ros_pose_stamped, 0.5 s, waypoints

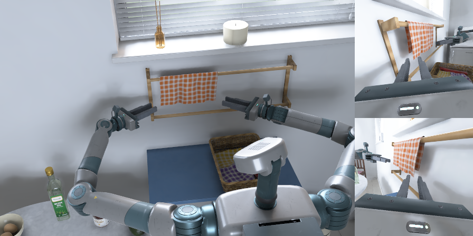R 767 -25 341, 58 81 0, 81 -58 0, 27. L 762 327 349, 57 -82 -5, -82 -57 0, 29. Base. Camera -752 311 1364, 81 -5 -58, -10 -99 -5
right_pose: {position: {x: 0.7674, y: -0.0246, z: 0.3405}, orientation: {x: -0.628, y: -0.324, z: -0.629, w: 0.324}}
right_gripper: {position: 0.0266}
left_pose: {position: {x: 0.7620, y: 0.3274, z: 0.3489}, orientation: {x: 0.642, y: -0.335, z: 0.612, w: 0.319}}
left_gripper: {position: 0.0290}
base: {forward: 0.0000, left: 0.0000, turn_left: 0.000}

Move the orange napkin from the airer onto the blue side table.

right_pose: {position: {x: 0.8056, y: 0.0314, z: 0.3387}, orientation: {x: -0.628, y: -0.327, z: -0.627, w: 0.326}}
left_pose: {position: {x: 0.7992, y: 0.2731, z: 0.3444}, orientation: {x: 0.646, y: -0.337, z: 0.608, w: 0.317}}
